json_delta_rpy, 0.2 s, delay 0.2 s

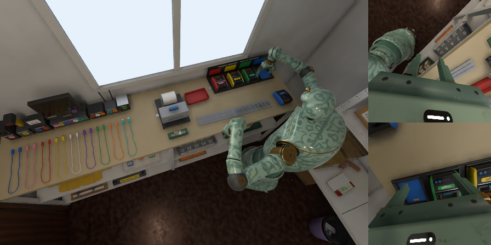R 494 -421 946, -4 2 -100, 51 86 0, 110. L 374 294 998, -1 0 -100, 100 3 -1, 43. Base. Camera 339 816 2043, 28 -36 -89, -75 -66 3

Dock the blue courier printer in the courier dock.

{"right": {"position": {"x": -56.3, "y": 1.2, "z": -3.5}, "rotation": {"roll": 0.9, "pitch": 2.0, "yaw": 0.2}}}
